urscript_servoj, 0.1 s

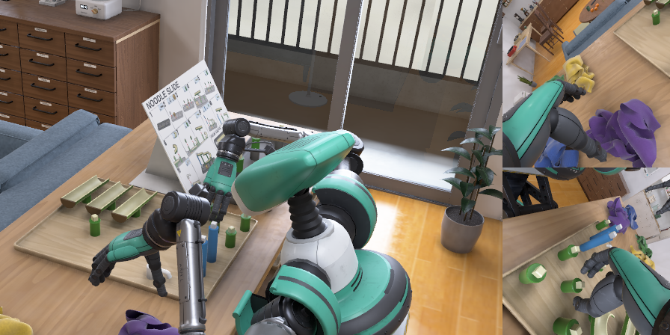R joints 132 85 -89 125 132 -78 -69, 426 -209 67, 23 7 -97, -30 95 0, 42, tips 15 18 124, 24 75 125, 6 76 125, -10 40 66, -22 39 60. L joints 152 86 -72 131 103 -104 46, 397 289 206, 0 0 -100, -100 0 0, 96, tips 15 12 123, 21 -106 124, 4 -106 125, -13 -107 122, -28 -104 102. Torso joints 66. Base. Camera -65 1146 975, 25 -84 -47, -94 -33 9
servoj([2.3043, 1.4795, -1.5523, 2.1883, 2.2961, -1.3583, -1.2017]) # right
rq_move(143) # right
set_thumb([0.015, 0.018, 0.124]) # right
set_index([0.024, 0.075, 0.125]) # right
set_middle([0.006, 0.076, 0.125]) # right
set_ring([-0.010, 0.040, 0.066]) # right
set_little([-0.022, 0.039, 0.060]) # right
servoj([2.6453, 1.5077, -1.2619, 2.2787, 1.7928, -1.8196, 0.7998]) # left
rq_move(0) # left
set_thumb([0.015, 0.012, 0.123]) # left
set_index([0.021, -0.106, 0.124]) # left
set_middle([0.004, -0.106, 0.125]) # left
set_ring([-0.013, -0.107, 0.122]) # left
set_little([-0.028, -0.104, 0.102]) # left
set_torso([0.066])
set_base([0.000, 0.000, 0.0000])

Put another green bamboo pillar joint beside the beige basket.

servoj([2.2492, 1.5270, -1.5772, 2.2382, 2.2452, -1.2857, -1.2356]) # right
rq_move(156) # right
set_thumb([0.015, 0.022, 0.124]) # right
set_index([0.024, 0.073, 0.125]) # right
set_middle([0.006, 0.073, 0.125]) # right
set_ring([-0.010, 0.040, 0.065]) # right
set_little([-0.021, 0.039, 0.059]) # right
servoj([2.6449, 1.5076, -1.2622, 2.2784, 1.7918, -1.8194, 0.7993]) # left
set_base([0.000, 0.000, -0.0004])
